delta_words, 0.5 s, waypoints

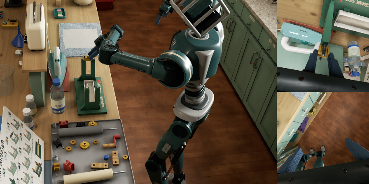R 238 1093 1952, -23 96 12, 50 1 87, 110. L -159 1226 1711, -66 74 -13, 20 0 -98, 27. Base. Camera 2286, 6 65 76, 100 -9 0

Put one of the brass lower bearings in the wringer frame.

R right 0 L right 1 down 58 away 1 tipaway 0 close 8 B500500500
